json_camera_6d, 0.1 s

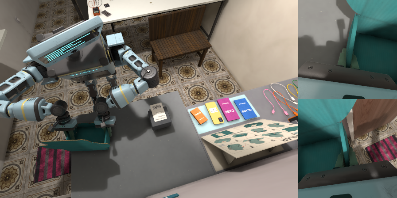R -469 238 839, 7 90 42, -100 6 4, 12. L -246 218 850, 6 89 45, -100 5 3, 9. Base. Camera 862, -4 -49 -87
{"right": {"position": [-0.469, 0.238, 0.839], "rotation": [-0.007, 0.422, -0.906, -0.998, 0.058, 0.035], "gripper": 0.012}, "left": {"position": [-0.246, 0.218, 0.850], "rotation": [-0.008, 0.450, -0.893, -0.998, 0.047, 0.032], "gripper": 0.009}, "base": [0.000, 0.000, 0.000]}

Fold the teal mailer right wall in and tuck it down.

{"right": {"position": [-0.471, 0.241, 0.842], "rotation": [-0.003, 0.371, -0.929, -0.999, 0.038, 0.018], "gripper": 0.008}, "left": {"position": [-0.244, 0.223, 0.860], "rotation": [-0.018, 0.450, -0.893, -0.998, 0.041, 0.040], "gripper": 0.007}, "base": [0.000, 0.000, 0.000]}
